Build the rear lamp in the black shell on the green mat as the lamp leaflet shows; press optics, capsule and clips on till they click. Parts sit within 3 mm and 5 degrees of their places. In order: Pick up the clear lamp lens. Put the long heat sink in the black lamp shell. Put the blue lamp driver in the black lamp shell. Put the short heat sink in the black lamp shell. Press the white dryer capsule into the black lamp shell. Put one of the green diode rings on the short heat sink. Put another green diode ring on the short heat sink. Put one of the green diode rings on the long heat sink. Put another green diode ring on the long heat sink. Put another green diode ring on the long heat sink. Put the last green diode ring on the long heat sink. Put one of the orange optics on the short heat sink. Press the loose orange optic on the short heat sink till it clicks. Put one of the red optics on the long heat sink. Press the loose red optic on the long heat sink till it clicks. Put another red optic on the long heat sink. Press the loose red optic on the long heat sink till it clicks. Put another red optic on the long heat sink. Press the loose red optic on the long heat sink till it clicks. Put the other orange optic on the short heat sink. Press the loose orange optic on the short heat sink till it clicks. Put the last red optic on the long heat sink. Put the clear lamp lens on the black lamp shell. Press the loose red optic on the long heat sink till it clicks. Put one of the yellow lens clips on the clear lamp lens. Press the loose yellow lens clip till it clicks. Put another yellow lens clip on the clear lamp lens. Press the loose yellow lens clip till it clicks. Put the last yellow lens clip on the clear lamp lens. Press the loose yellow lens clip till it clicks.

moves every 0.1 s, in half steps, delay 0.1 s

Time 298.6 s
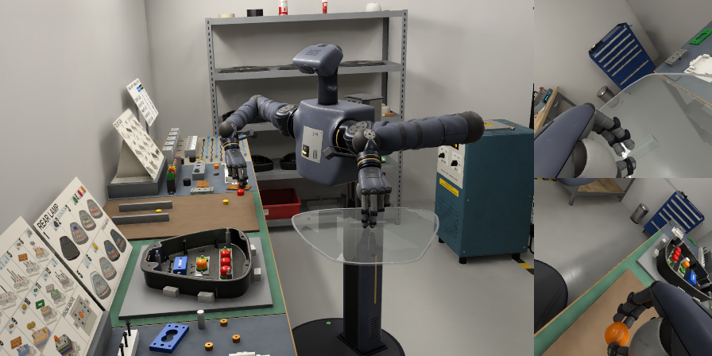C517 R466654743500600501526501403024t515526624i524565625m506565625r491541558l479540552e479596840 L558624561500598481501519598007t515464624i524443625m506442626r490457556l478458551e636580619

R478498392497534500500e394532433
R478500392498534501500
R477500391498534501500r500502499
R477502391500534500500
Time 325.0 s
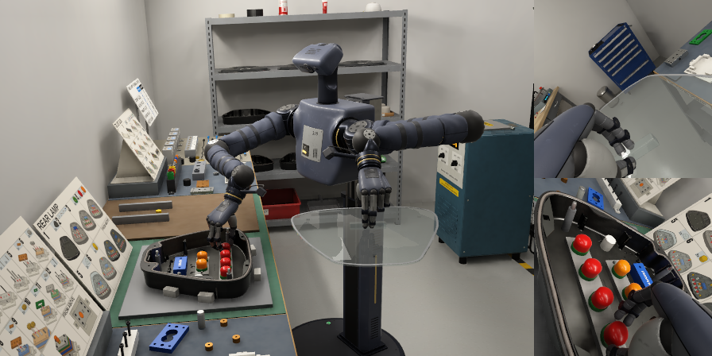C517 R460668635500600500430500429035t515522624i524572625m506571625r491540560l479539555e448617729 L558624561500598481501519598007t515464624i523442625m507442626r490457556l478458551e636579619

R494440511r499501503l500500502 L479496513
R484430527r499501503l500500502 L472496516500502500500
R468436549500502500500r500500502l500500502 L465496520500504500500
R452458573500508500500r500500502e465474570 L459498523500504500500
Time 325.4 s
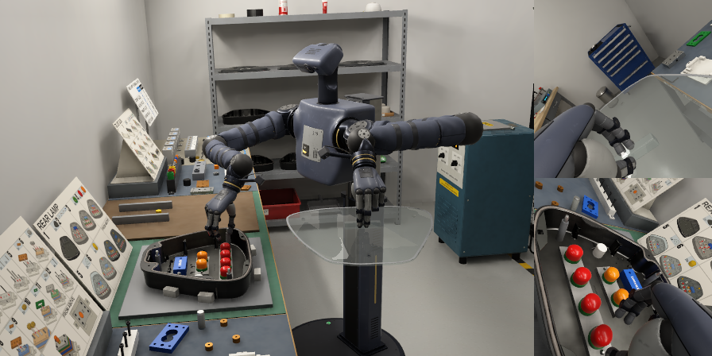C517 R458656638500600500430500429038t515520625i524573625m506573625r490540564l479539558e444611734 L553624563499598481502519598007t515464624i523442625m507442626r490457556l478458551e633581615

R441478588502512499500l500500501 L450496525498508501500
R438492593502514499500l500500501 L444496530498512501500
R440498592500514500500 L438498532500516500500
R441500594500516500500e483498594 L432498535500520500500
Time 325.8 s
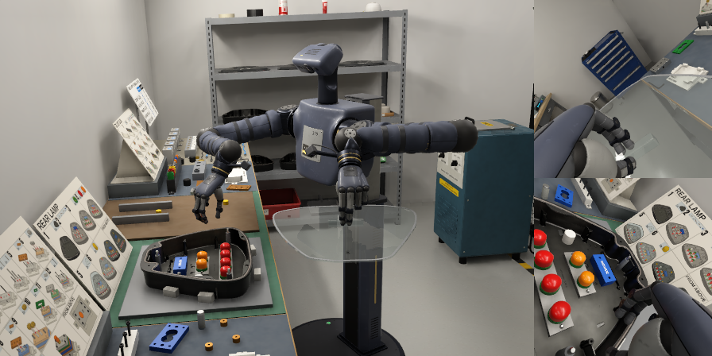C517 R443651659500600500423500437038t515520625i524573625m506573625r490540566l479539559e438610752 L540624570497598481511519598007t515464624i523442625m507442626r490457556l478458551e625585607

R440500592500516500500e489494594 L428498536498524501500
R440500592502514499500e495492592 L424498537498530501500
R440500592502514499500 L425498539498532501500
R440500592500514500500 L426498537498534501500
